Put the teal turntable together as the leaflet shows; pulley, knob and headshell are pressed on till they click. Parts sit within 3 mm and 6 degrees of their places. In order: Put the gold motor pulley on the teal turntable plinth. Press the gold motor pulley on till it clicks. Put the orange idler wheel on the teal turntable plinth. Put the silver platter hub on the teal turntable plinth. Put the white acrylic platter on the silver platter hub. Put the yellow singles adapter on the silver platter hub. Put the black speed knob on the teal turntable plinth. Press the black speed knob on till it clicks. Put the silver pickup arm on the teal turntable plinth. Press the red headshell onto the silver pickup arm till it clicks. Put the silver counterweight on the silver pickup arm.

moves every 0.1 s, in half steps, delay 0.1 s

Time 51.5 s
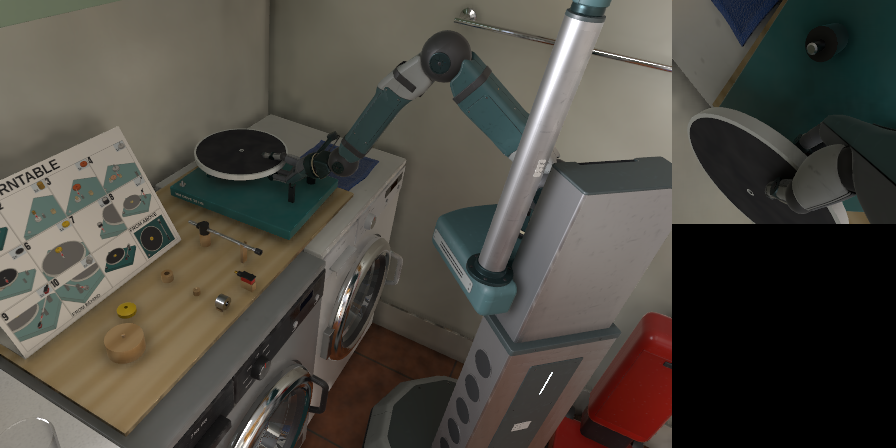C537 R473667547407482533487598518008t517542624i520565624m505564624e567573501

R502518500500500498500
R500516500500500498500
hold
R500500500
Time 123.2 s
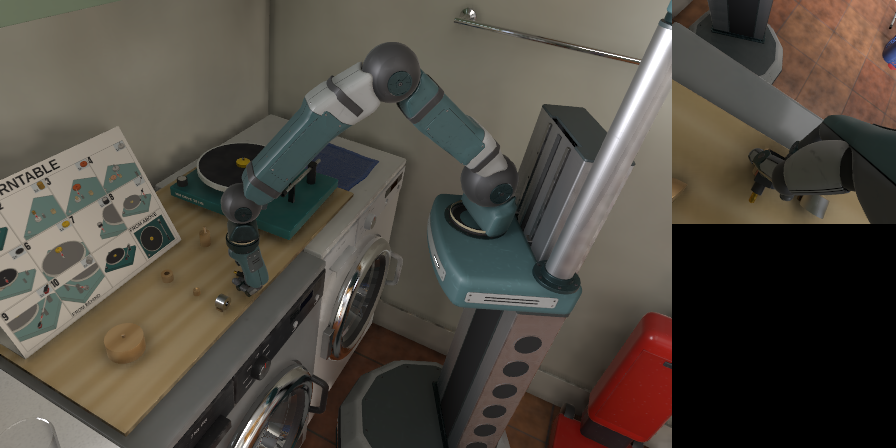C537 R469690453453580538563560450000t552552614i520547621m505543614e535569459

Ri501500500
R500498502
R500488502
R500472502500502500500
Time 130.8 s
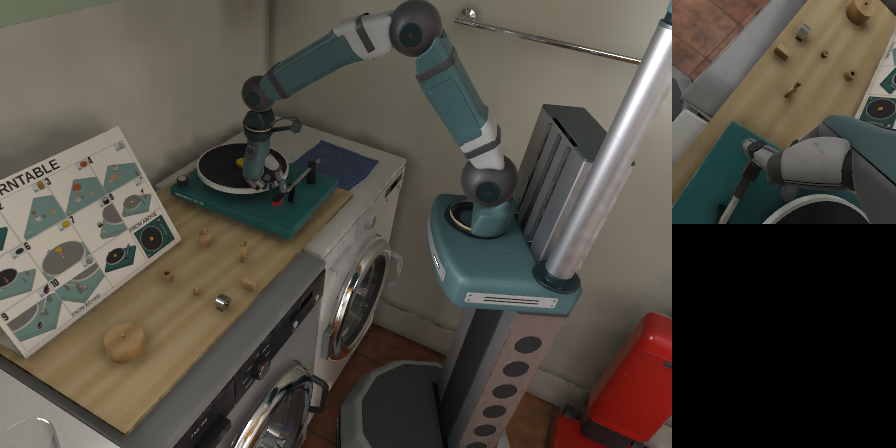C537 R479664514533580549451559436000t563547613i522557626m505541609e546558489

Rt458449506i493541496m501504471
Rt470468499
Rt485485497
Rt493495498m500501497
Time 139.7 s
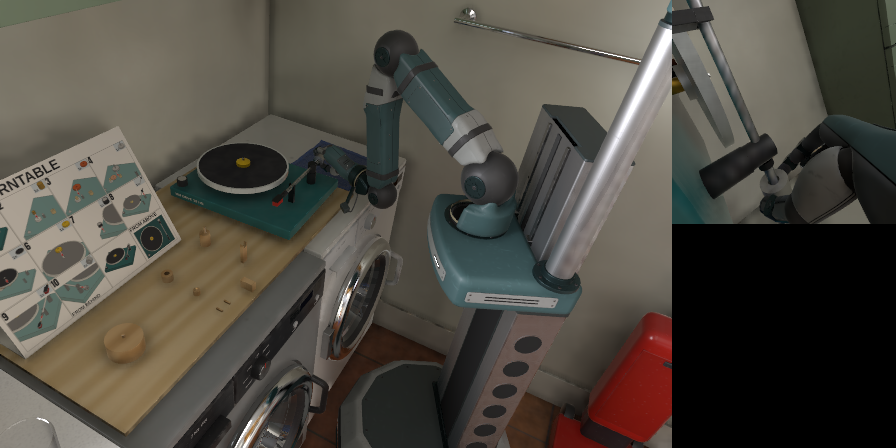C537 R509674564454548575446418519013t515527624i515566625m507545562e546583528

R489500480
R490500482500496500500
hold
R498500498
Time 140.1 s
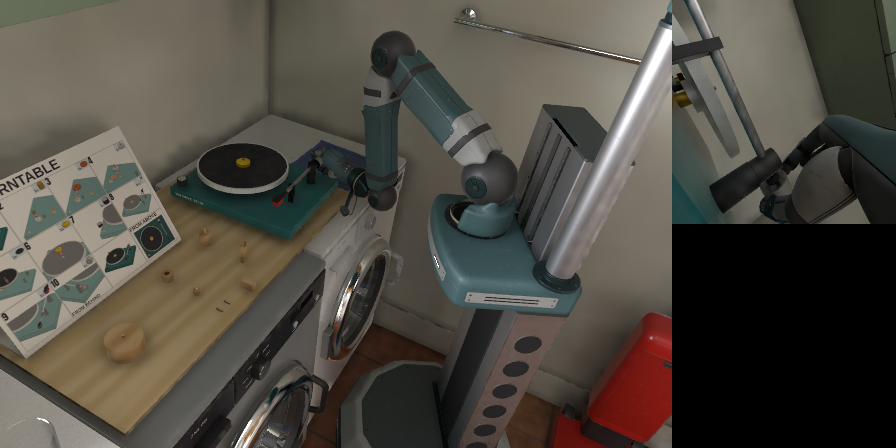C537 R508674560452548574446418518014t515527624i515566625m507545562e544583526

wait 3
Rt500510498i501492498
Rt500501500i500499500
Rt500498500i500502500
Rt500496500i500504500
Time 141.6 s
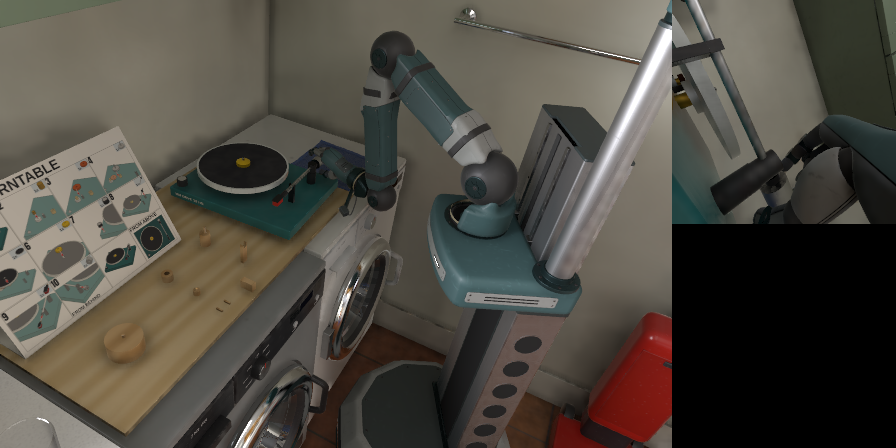C537 R507674560452548574446418518030t515516624i515577625m507543573e544583526

R514474478500498500500
R512458479m500500501
R502440491
R489422507
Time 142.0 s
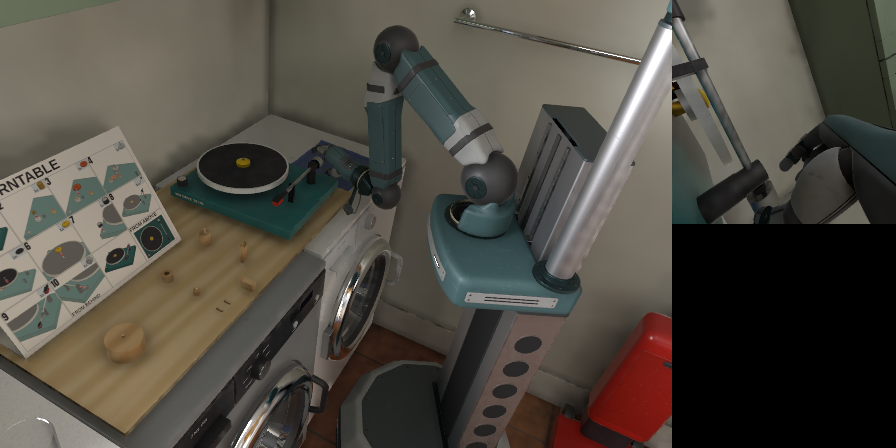C537 R510670557451548573445418517029t515516624i515577625m507543574e545578524

R479410517
R474406522
R478418519
R483438514
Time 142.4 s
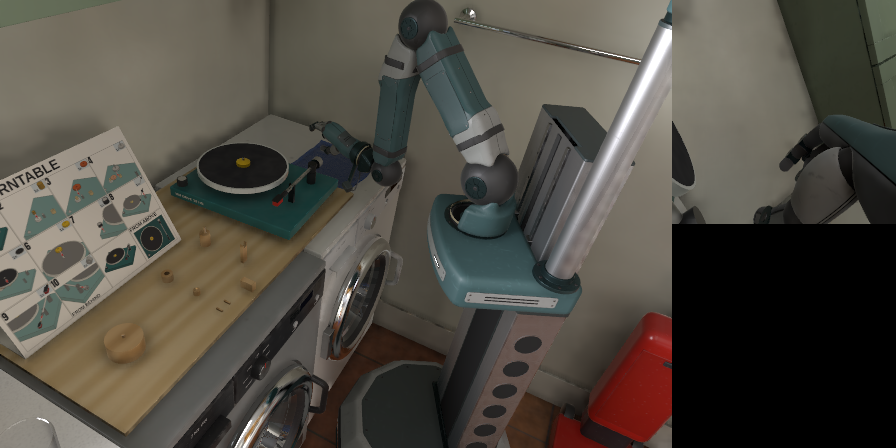C537 R506652559451548573445418517029t515516624i515577625m507543574e556561513

R490462509
R495482505
hold
hold
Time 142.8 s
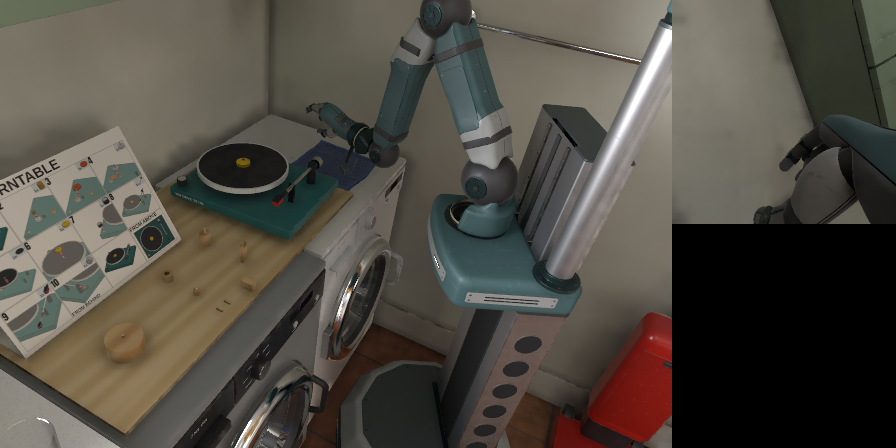C537 R504643561451548573445418517029t515516624i515577625m507543574e563554507

hold
hold
hold
hold
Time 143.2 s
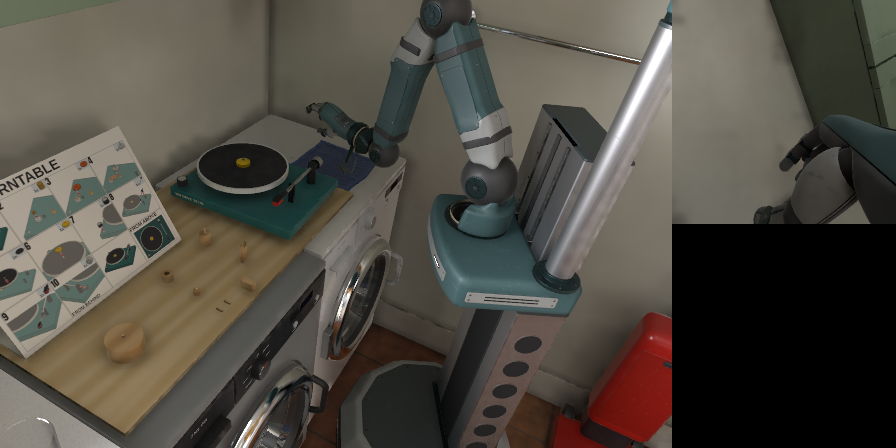C537 R504643562451548573445418517029t515516624i515577625m507543574e563554507

hold
hold
hold
hold
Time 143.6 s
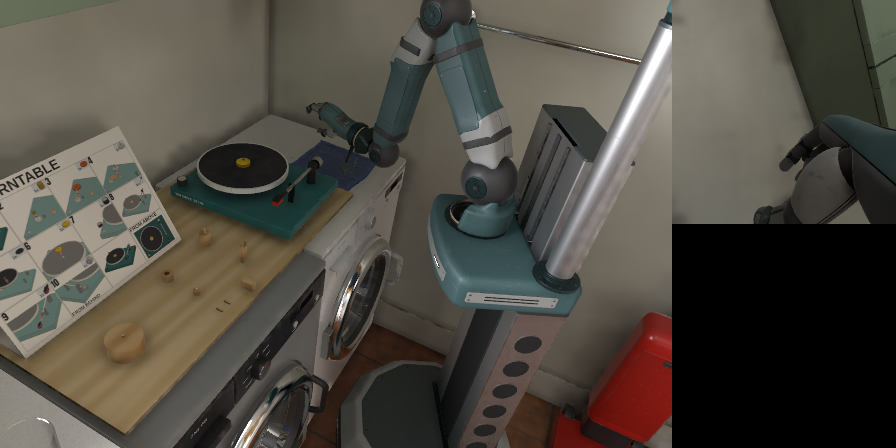C537 R504643562451548573445418517029t515516624i515577625m507543574e563554507

done
